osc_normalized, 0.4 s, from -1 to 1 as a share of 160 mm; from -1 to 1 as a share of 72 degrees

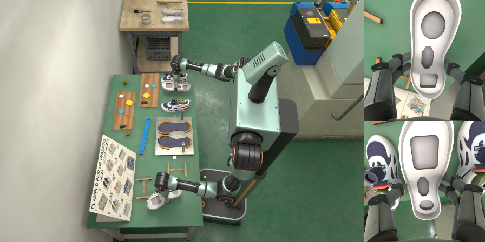R 467 -509 974, 1 -1 -100, 8 -100 1, 64, tips 0 -42 146, 12 42 147, -12 35 147. L 411 274 930, 1 0 -100, -55 83 -1, 63, tips 0 47 145, 12 -32 147, -12 -35 146. Base. Camera 276 657 2323, 6 -54 -84, -99 -15 2

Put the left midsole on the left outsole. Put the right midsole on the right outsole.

[-0.125, 0.414, 0.406, 0.004, -0.032, -0.032, 0.23, 0.000, 0.000, 0.000, 0.000, 0.000, 0.000, 0.000, 0.000, 0.000, 0.011, -0.186, 0.121, 0.000, 0.000, 0.000, 0.23, 0.000, 0.000, 0.000, 0.000, 0.000, 0.000, 0.000, 0.000, 0.000, 0.000, 0.000, 0.000]
